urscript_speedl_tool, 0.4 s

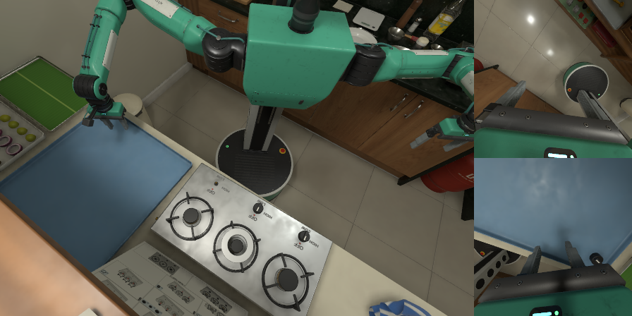R -431 742 513, 0 100 0, -100 0 0, 50. L 712 588 376, 0 100 0, -100 0 6, 110. Base. Camera 833, 6 89 46, 100 -7 0

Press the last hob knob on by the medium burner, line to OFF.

speedl(in_tool([-0.143, 0.183, 0.020, 0.01, -0.01, -0.09]), a=5) # right
rq_move(140) # right
speedl(in_tool([-0.001, 0.000, 0.000, 0.00, 0.00, 0.00]), a=5) # left
rq_move(0) # left
set_base([0.000, 0.000, 0.000])
